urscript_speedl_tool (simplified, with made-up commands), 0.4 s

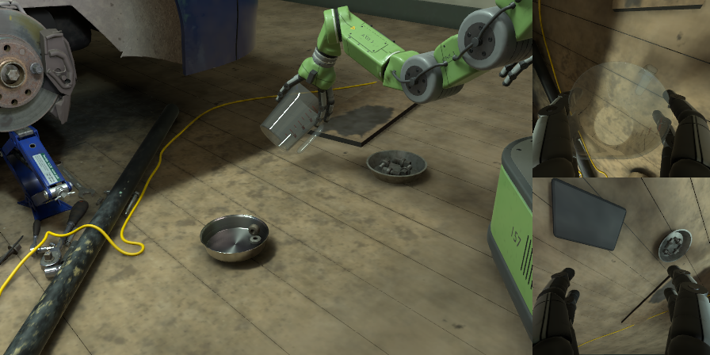R 609 421 1211, -15 95 28, -98 -18 7, 126, tips 18 -74 147, 18 74 147, -18 74 147, -18 -74 147. L 76 520 1368, -33 90 27, 79 42 -44, 114, tips 18 67 148, 18 -63 149, -18 -65 149, -18 57 152. Camera 698, -2 47 88, 100 5 0

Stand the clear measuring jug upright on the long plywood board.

right: speedl(in_tool([0.000, 0.000, 0.000, 0.00, 0.00, 0.00]), a=5)
right: rq_move(0)
right: set_thumb([0.000, 0.000, 0.000])
right: set_index([0.000, 0.000, 0.000])
right: set_middle([0.000, 0.000, 0.000])
right: set_ring([0.000, 0.000, 0.000])
left: speedl(in_tool([0.258, 0.038, 0.000, -0.08, 0.73, -0.80]), a=5)
left: rq_move(54)
left: set_thumb([0.000, 0.000, 0.000])
left: set_index([0.000, 0.000, 0.000])
left: set_middle([0.000, 0.000, 0.000])
left: set_ring([0.000, 0.000, 0.000])
